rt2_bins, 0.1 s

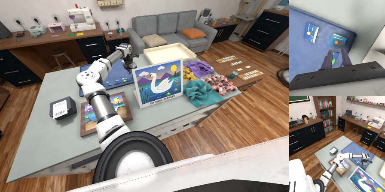R 902 -44 68, 5 -8 -100, -75 -66 1, 27. Base. Camera 243 -16 612, 59 -13 -80, -21 -98 0

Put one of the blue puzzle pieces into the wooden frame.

0 131 124 126 128 128 128 199 128 128 128
